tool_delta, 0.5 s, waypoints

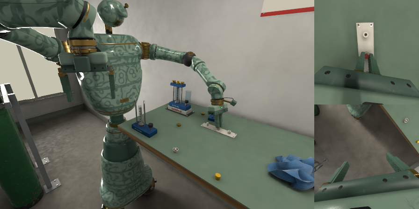R -194 141 411, -1 100 0, 98 1 19, 110. L 344 434 723, 11 97 -22, -86 -2 -52, 12. Base. Camera 467, 0 39 92, 100 1 0

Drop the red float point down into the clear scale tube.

R500500500 L510501463501500500497 B500500500
